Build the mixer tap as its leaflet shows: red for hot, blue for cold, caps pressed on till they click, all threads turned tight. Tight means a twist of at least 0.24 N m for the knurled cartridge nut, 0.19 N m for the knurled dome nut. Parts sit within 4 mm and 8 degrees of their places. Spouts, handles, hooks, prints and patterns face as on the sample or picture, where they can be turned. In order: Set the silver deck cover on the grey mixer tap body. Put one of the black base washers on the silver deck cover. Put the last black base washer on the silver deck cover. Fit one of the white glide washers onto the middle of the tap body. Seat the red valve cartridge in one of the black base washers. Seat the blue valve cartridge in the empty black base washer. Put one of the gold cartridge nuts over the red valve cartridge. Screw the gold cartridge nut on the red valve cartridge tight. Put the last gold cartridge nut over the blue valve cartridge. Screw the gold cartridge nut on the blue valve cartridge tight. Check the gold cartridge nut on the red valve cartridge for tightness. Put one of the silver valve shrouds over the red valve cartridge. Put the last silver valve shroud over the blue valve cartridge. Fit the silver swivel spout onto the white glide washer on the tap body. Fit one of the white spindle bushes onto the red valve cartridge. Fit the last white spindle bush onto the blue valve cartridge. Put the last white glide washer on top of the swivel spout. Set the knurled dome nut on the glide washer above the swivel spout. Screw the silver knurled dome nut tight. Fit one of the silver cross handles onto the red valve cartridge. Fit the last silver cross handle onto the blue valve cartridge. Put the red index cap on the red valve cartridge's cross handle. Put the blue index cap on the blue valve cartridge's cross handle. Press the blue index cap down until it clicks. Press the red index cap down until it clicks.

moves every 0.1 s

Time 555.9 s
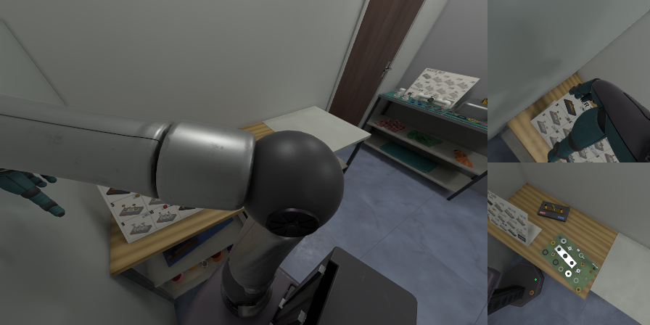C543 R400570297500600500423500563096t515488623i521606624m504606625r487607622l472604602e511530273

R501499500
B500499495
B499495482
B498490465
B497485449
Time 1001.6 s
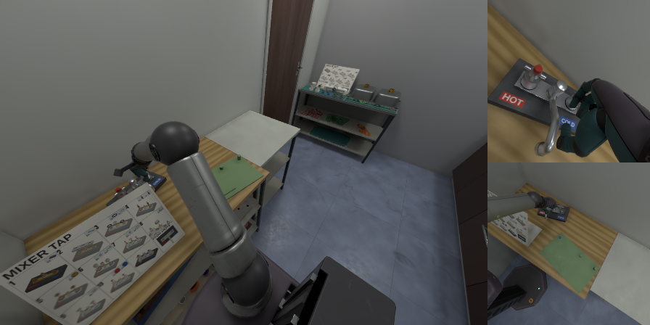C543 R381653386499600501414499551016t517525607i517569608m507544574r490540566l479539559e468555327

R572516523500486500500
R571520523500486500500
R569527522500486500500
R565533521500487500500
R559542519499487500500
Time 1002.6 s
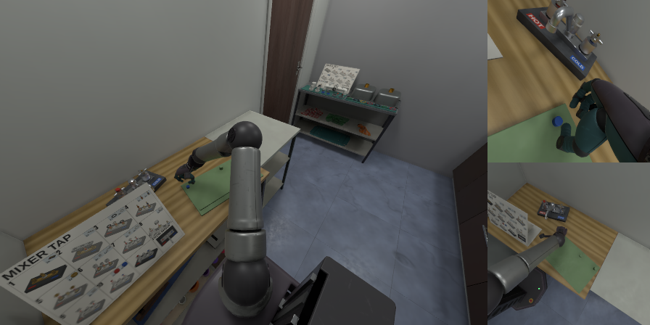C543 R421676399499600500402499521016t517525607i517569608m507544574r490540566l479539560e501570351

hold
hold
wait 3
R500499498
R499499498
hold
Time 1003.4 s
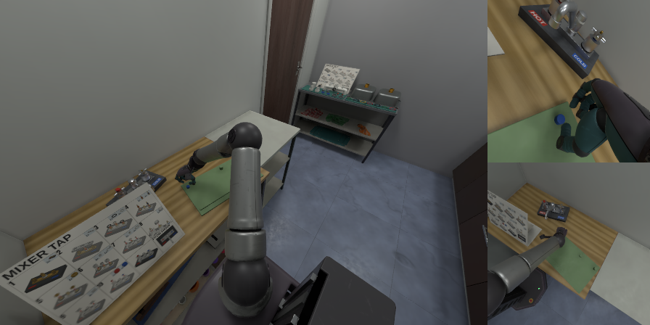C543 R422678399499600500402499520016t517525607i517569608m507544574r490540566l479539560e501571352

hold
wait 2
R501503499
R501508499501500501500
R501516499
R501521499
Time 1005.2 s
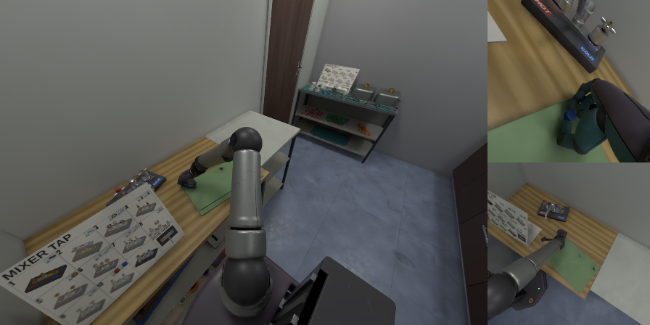C543 R422687399498600501402498520009t518530607i518563608m507544574r490540566l479539560e502577355

Rt500501500i500495500
Rt500502500i501495500
Rt499499499i500499499
Rt500502498i500498498m500500498r500500498l500500499
Rt500504498i500497498m500500497r500500497l501500497
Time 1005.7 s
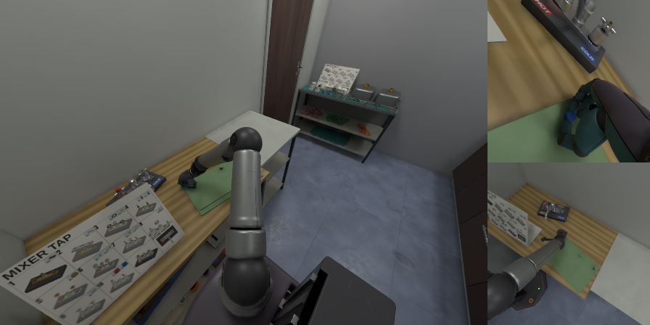C543 R422687399498600501402498520007t517530606i518560607m507544573r490540565l479539559e502577355

Rt500502499i500498499m500500497
R500496500t500502499i500497499m500500497r500500497l501501497
R500491500m500500497r500500497
R500484500m500500497l500500498
R500479499t500501500m500500497r500501498l500500498
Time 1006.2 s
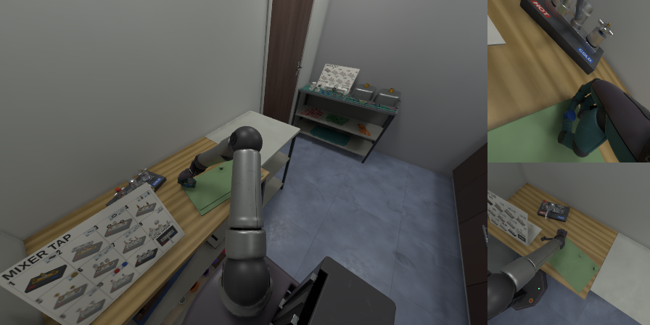C543 R422684399498600501402498520006t518532606i518561608m507544568r491540561l479540555e502575354

R500476499
R501477499
R501481499i501496498r499501499l500501499
hold
hold
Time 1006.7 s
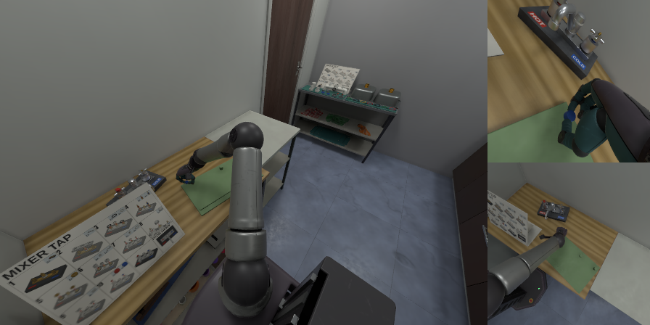C543 R425678401498600501402498521006t518531606i518561608m507544566r490542559l479541553e504571353

hold
hold
R497491500500501501500
R492482500500502501500
R478470502500505500500
R462463504500509500500
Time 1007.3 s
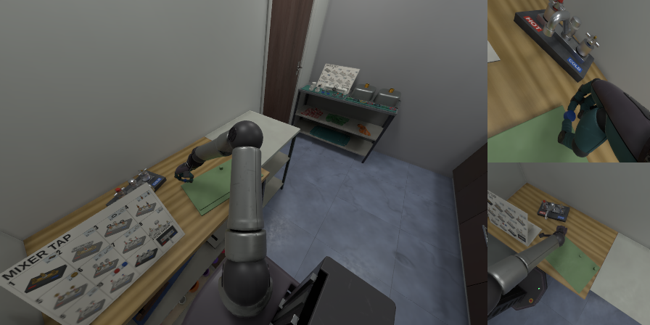C543 R420673399498600501403498522006t518531606i518561608m507544566r490542559l478541553e501568350

R446462506500511500500
R437466508500513500500
R432472508500513500500
R430476509501514500500
R429481509501514500500
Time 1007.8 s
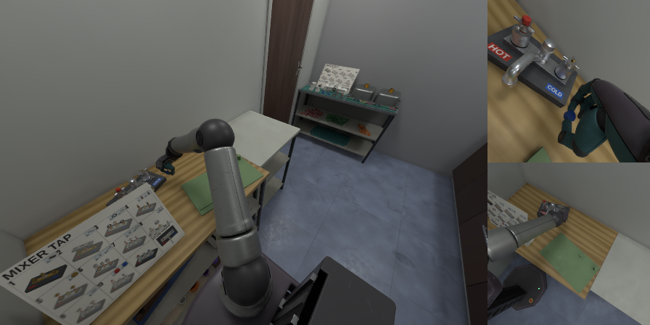C543 R399662404498600500408498538006t518531606i518561608m507544566r490542559l478541553e481565344

R428485509501514500500m500501499r500500499
R427490509501514500500t500502498i500495498r500501499
R429494509501514500500t501503498i501495498m500501498r500501498l500501499
R442501506501512500500m500500498
R458505503501509501500t500502499m500500498r500501498l500501499
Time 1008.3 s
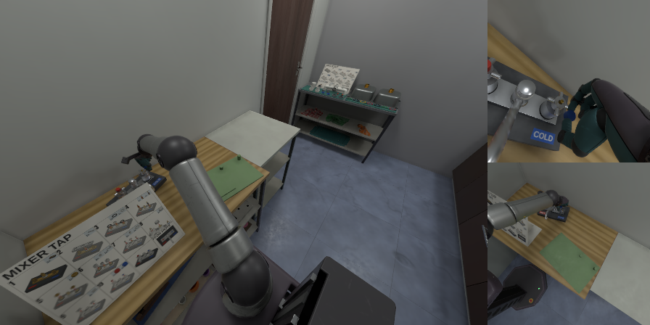C543 R372658408499600501416499555006t519532606i518561608m507545564r490542557l478542552e456575337

R477506501l500500499
Rt499500499i500496498
Rt499499500i500497499m500500502r500499501l501499501
R500500500m500499503r500499503l501499502
Rt500501500m500499503r500499503l501499503
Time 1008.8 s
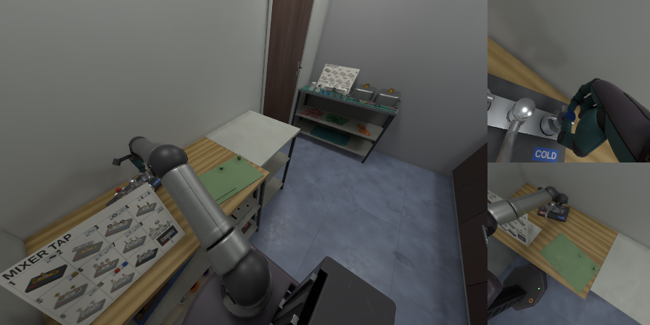C543 R366660409498600501419498559007t518530606i518560608m507544565r490542558l478541552e451579336

Rm500500502
hold
hold
R502499500
hold
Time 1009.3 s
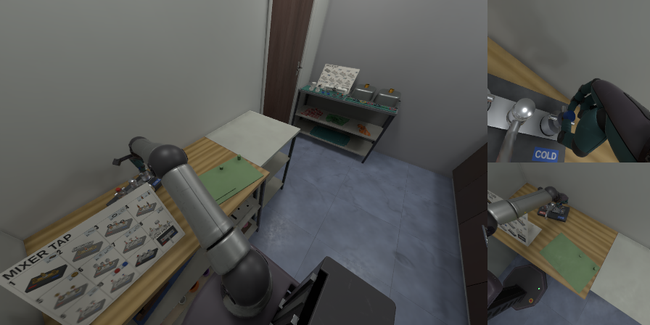C543 R366660409498600502419498559006t519531607i518560608m507544567r490542560l479541554e451579336

R502499501
R502499500
hold
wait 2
R501501500
R501503500500500499500
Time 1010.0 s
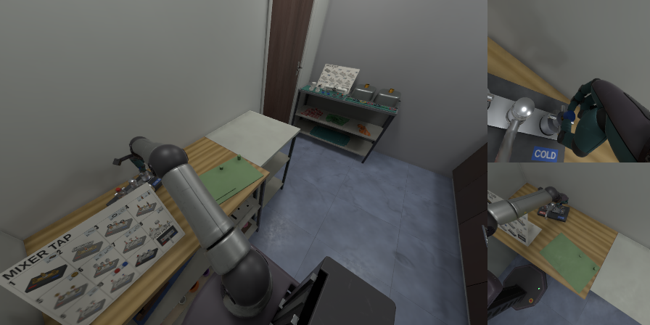C543 R366660409498600502419497559006t519531607i518560608m507544567r490542560l479541554e451579336

hold
hold
hold
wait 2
R500501500
R500502500
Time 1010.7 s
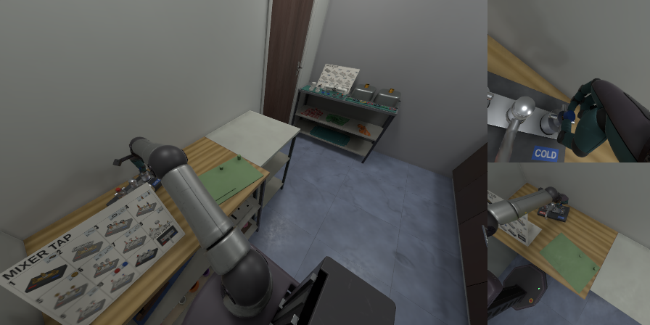C543 R366661409499600502419498559006t519531607i518560608m507544567r490542560l479541554e451580336

R501505500
R501506499
R501507499
hold
hold
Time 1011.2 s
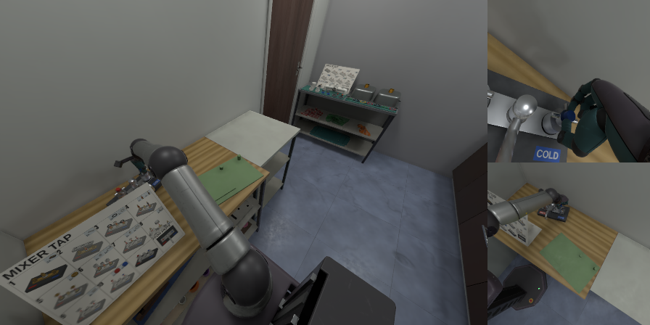C543 R366663409499600501419498559006t519531607i518560608m507544567r490542560l479541554e450581337

hold
Rt499500499i500498499m500500501r500500501
Rt499500500i500499500m500500501r500500501
Rt500499500i500501500m500500499r500500499
Rt500497501i499503500m500500499r500500499
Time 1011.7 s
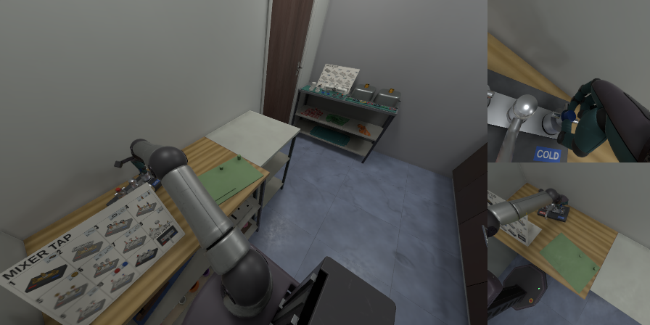C543 R366663409499600502419498559007t518530607i518561608m507544567r490542560l479540554e450581337

Rt500494501i499506500
Rt499493500i499508500m500499503r500500502l500500502
Ri500505500m500499505r500500503
Rt499499500i500502500m499500506r500500503
R501497500t500502500l500500502
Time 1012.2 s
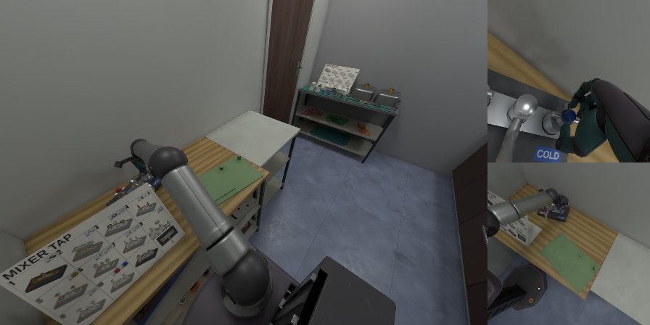C543 R366664409499600501419498559017t517524607i517568608m506543573r490542563l478540556e450581337

R501490500r500500502
R501481500m500500501
R501474500l500500501
R501472499r500499501
R501479499l500499501
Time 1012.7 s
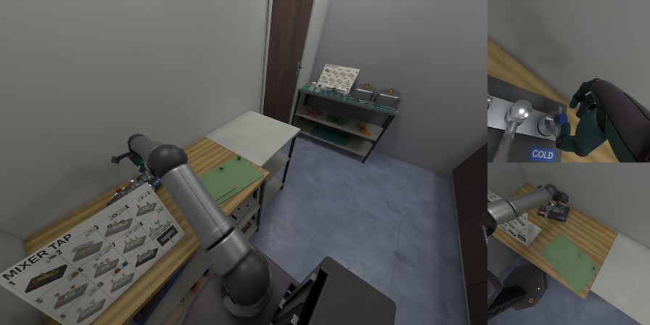C543 R366656409499600502419498558015t518526607i517568608m506544574r490541565l478540558e451579336

Rr500499501
Rr500499501l501499501
hold
hold
Rt503502501i499503502m500500501
Rt525514502i499520508m500499515r500499505l500500501
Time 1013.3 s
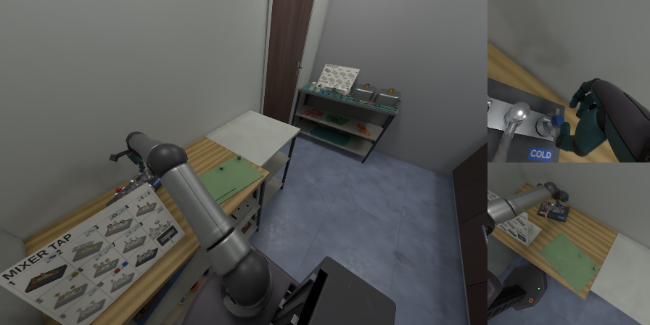C543 R366654409499600502419498559015t518526607i517569609m506544574r490540566l479539560e451578335

Rt543533495i501548505m498528546r498509535l500500514
Rt543549482i504562490m497581544r493552554l492521540
Rt521556470i508546484m499601512r492596529l482564536
Rt496548469i509522488m501574484r495587498l482577511
Rt488529480i506510492l486556487
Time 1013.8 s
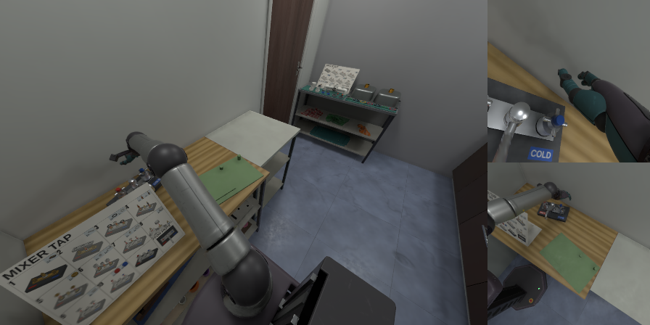C543 R366654409499600501419498559033t568591581i524638602m504641613r482626613l462597603e451578335

Rt495510491i502501500m500506495r501512492
Rt498494505i494479517m499478513r501494504l497504496
Rt493478514i491446529m499430515r502454516l501484509
Rt482464514i492420521m501405480r505414495l512442510
Rt470457503i497435507m503427454r506418457l519425480
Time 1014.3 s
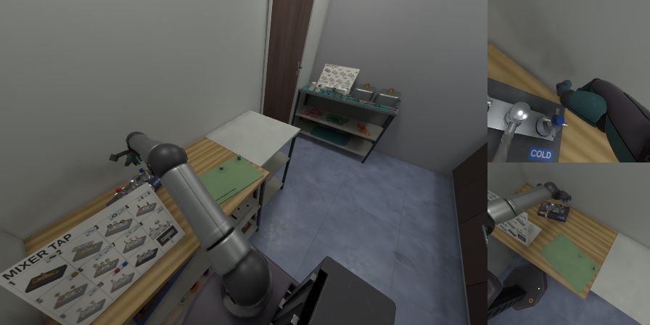C543 R366655409499600501419498559000t547575588i516573629m505558608r487565612l465575603e451578335

Rt472466494i501465498m502469456r505454451l515446462
Rt482478496i501490498m501494480l510481464
Rt492491497m500499493
Rr500500495l501500494
R502499499499500500500t497497497i500494498r500501496
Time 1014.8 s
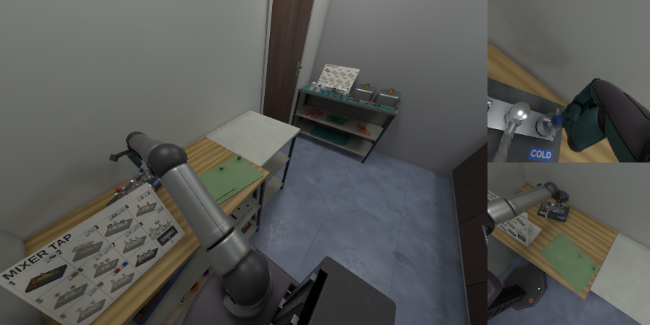C543 R366654409499600502419498559000t523546582i517553626m506543574r490540568l478539560e451578335

R504500499
R504502499498500499500t498498499
R503505499
R502509499i500499500
R502512499
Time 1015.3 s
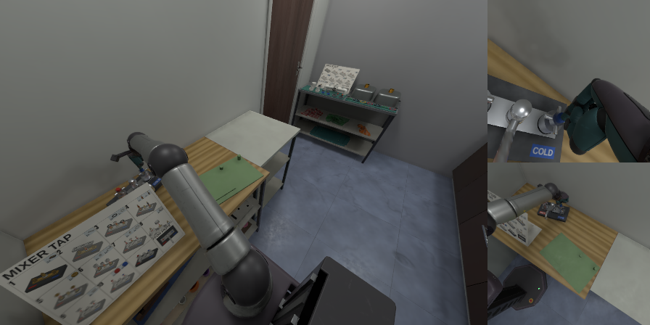C543 R367656409500600500419500559000t521544580i517547624m506543574r490540567l478539560e451578336

R503515498i500498500
R504521497i500501500
R505524497i500502501
R506527497i500501500
R506528496
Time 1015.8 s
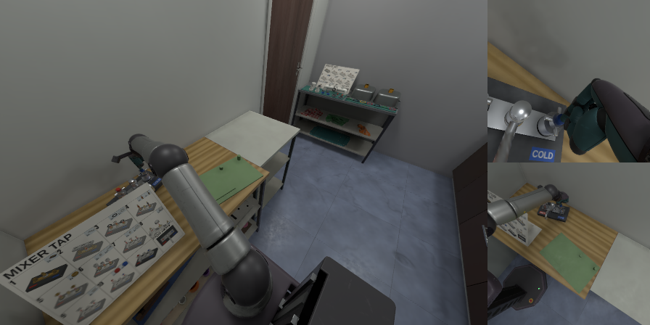C543 R365657410497600501419497559000t521544580i518544623m506543574r490540567l478539560e451579337

Ri499502501
R506522496i499503502
R506512497
R504503498i499507502
R503494499i499505502
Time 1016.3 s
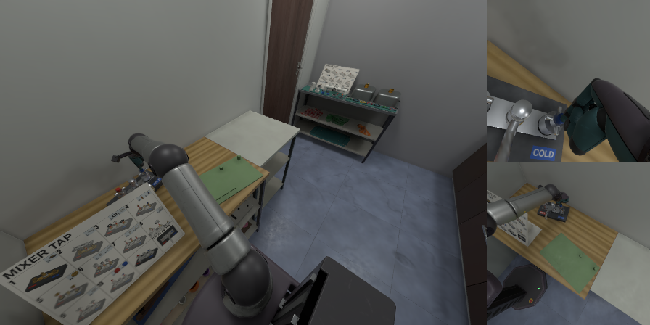C543 R366657410499600500419499559000t521544580i518545623m506543574r490540567l478539560e451579337

R502490500i499505502
R502490500i499505502
Ri499504501
Ri500499500
hold
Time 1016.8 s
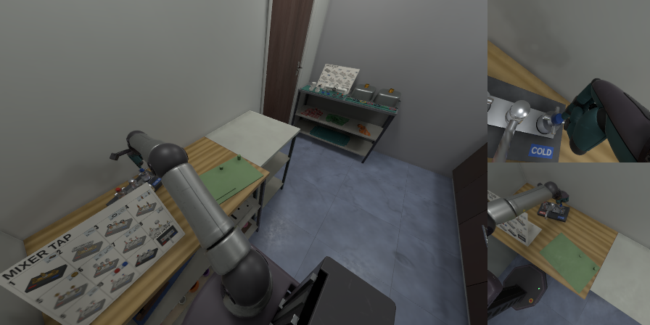C543 R367654409500600500419500559000t521544580i517550625m506543574r490540567l478539560e452578336

hold
R499495494
R496491486
R489489471
R484489458
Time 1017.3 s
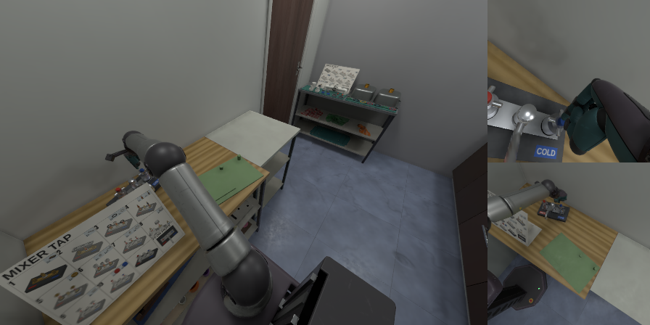C543 R365652404500600500419500558000t521544580i517548625m506543574r490540567l478539560e451575333

R480493448501500500500
R478495443
R477500441
R478503443
R482507454
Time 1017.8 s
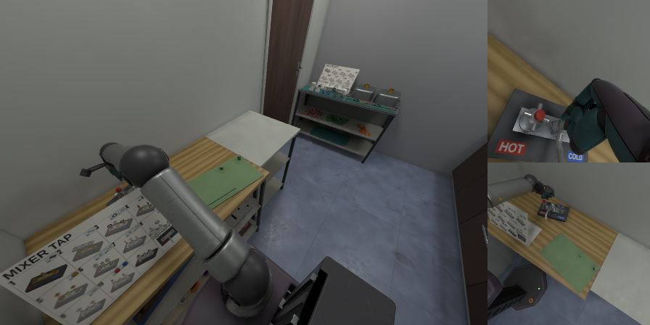C543 R356651383500600500419500559000t521544580i517548625m506543574r490540567l478539560e447568321

R488508467
R494507481
hold
hold
hold
hold
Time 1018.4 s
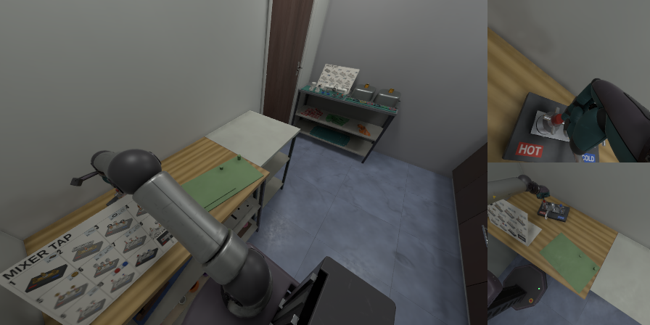C543 R353654376500600500419500559000t521544580i517548625m506543574r490540567l478539560e444567315

R501502500
R502504500
R502507501
R502508500
R502511500
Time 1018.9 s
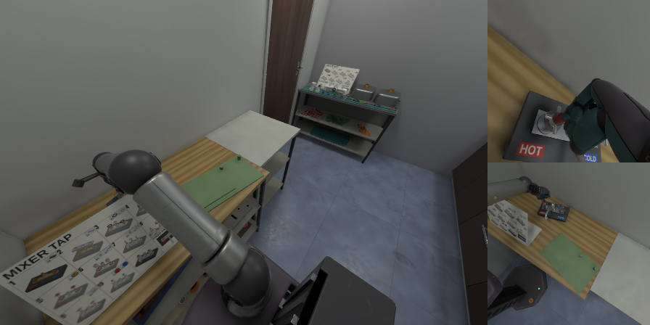C543 R353656376500600500419500559000t521544580i517548625m506543574r490540567l478539560e444567316

R503513499
R504518498i500499500
R505523498499500499500
R506526498i500502501
R506527497i500502501
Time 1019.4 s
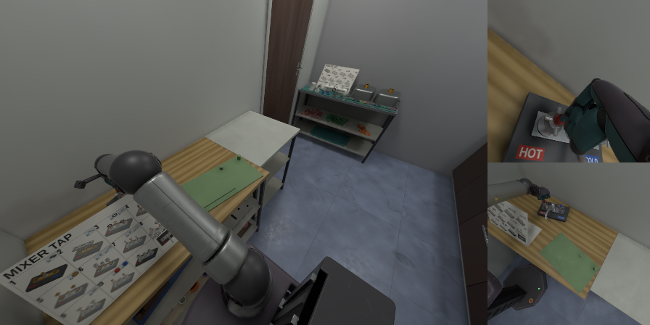C543 R352657377497600501419497559000t521544580i518544623m506543574r490540567l478539560e443568317

R506527497
R506525496i499505502
R506517497i499504502
R505507497i499505502
R504498498i499506502
R503492499
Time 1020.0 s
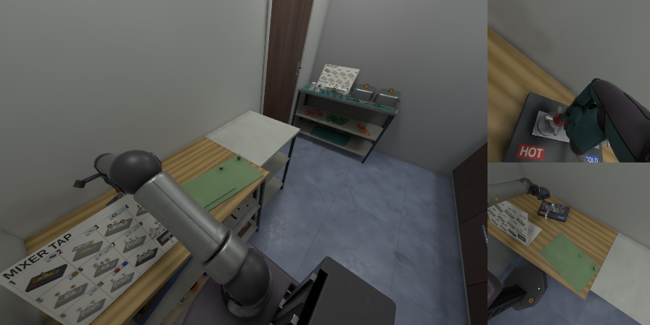C543 R352656377499600500419499559000t521544580i518546624m506543574r490540567l478539560e443568317

R502491499i499506502
R502491500i499504501
Ri500501500
Ri500498499
Ri501497499
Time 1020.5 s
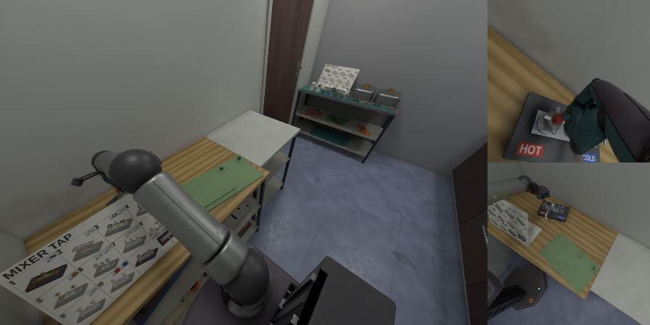C543 R353654376500600500419500559000t521544580i517550625m506543574r490540567l478539560e444567316

Ri500498500
R502497500
R505486498i500499500
R508472495
R512457493
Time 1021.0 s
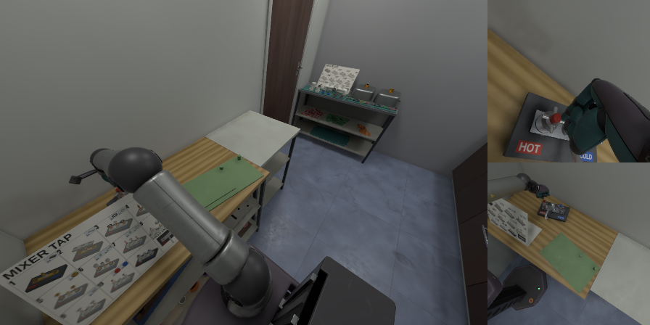C543 R355650376500600500419500559000t521544580i517548625m506543574r490540567l478539560e445565315

R514447491
R516443490e519473483
R516442490
R515445491
R514451492
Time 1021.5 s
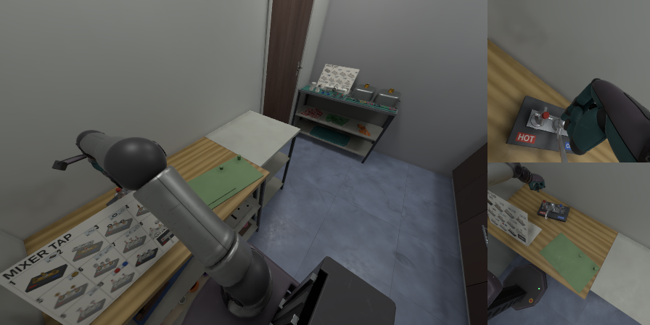C543 R360628372500600500419500559000t521544580i517548624m506543574r490540567l478539560e453554309

R510466495
R506481497
hold
R502497500
hold
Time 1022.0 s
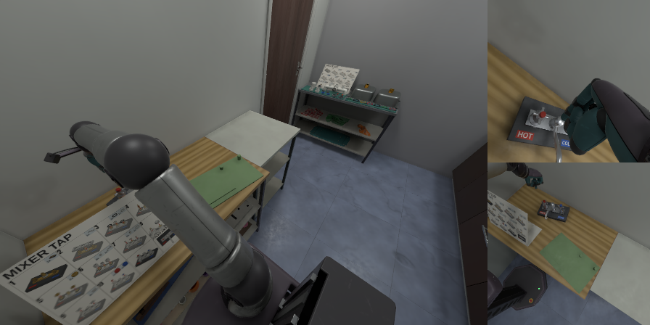C543 R361622371500600500419500559000t521544580i517548624m506543574r490540567l478539560e456551307

hold
Ri500501500
Rt500500508i499509503m500500504
Rt498492529i499524505m499503521r499499513l501498505
Rt496468542i499545503m498525542r498508537l500500526
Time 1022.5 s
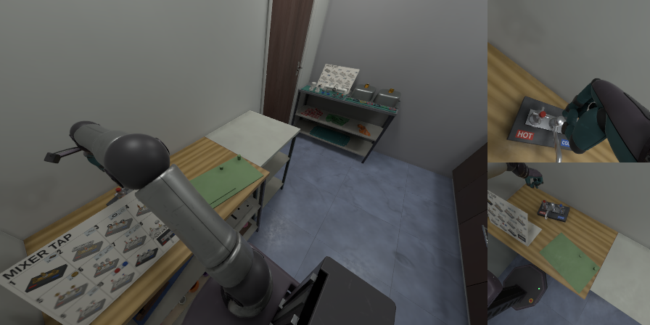C543 R361622371500600500419500559000t520543592i517556627m505543582r490539570l478538561e456551307

Rt495450532i504545499m499549543r497544553l497525546
Rt497456513i504532496m499557526r498560539l493555539
Rt498473500i502517496r500550515l494558515
Ri502508498m500518500l499535497
Rr500512498l501514495
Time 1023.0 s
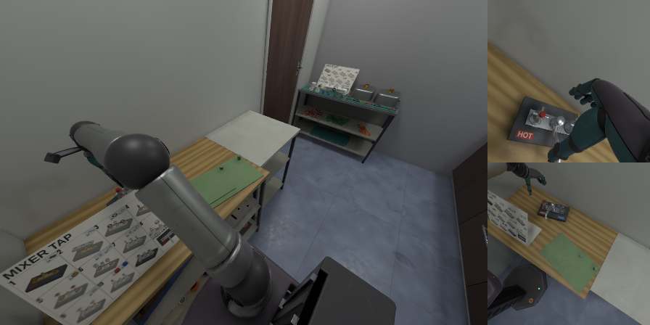C543 R361622371500600500419500559096t515488623i521605625m504605625r488601623l472597606e456551307

Rl500508496
Rl499506497
hold
Rr500501500
hold
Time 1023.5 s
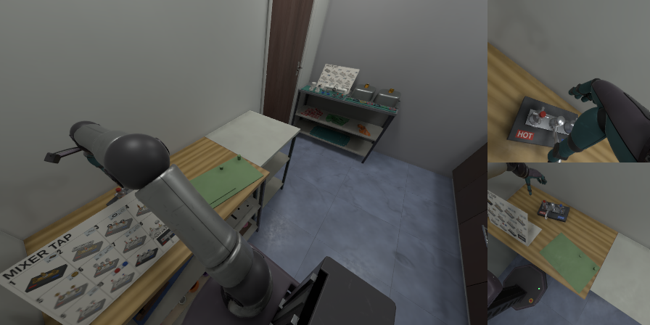C543 R361622371500600500419500559096t515488623i521604625m504606625r488607622l472604602e456551307

hold
hold
hold
hold
hold
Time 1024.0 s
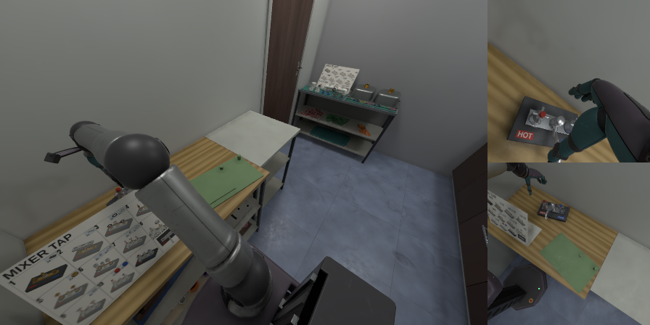C543 R361622371500600500419500559096t515488623i521604625m504606625r488607622l472605602e456551307

hold
hold
hold
hold
hold
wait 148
done
